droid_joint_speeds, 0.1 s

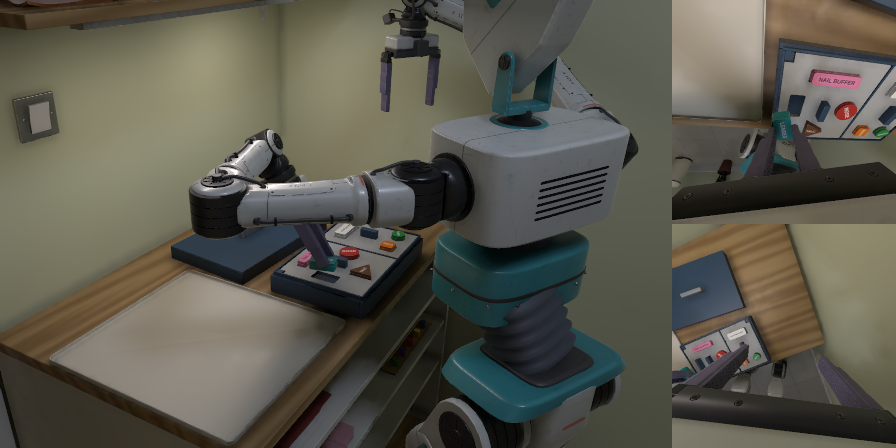R joints 120 13 -94 51 -68 110 -139, 540 -119 1147, 0 0 -100, 0 -100 0, 128. L joints 89 73 -89 115 119 -91 -92, 308 255 917, -34 -35 -87, 72 -69 0, 29. Torso joints 322. Base. Camera -666 833 1523, 77 -48 -42, -52 -85 2

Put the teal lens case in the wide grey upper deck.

[0.00, 0.00, 0.00, 0.01, 0.00, 0.00, 0.01, 0.00, -0.09, -0.49, -0.03, -0.27, -0.17, -0.10, -0.38, 0.82, 0.001, 0.000, 0.000, 0.00]
